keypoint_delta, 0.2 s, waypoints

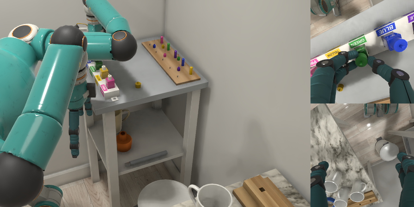R -170 606 691, 0 100 0, 0 0 100, 126, tips 0 -75 146, 12 74 147, -12 74 147. L -213 760 1312, 1 100 0, 6 0 100, 16, tips 0 17 146, 12 -16 147, -12 -16 148. Base. Camera 847, 1 60 80, 100 -2 0

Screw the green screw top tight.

L500500500504500484495501516t500496498i500503498m500504498 B500500500
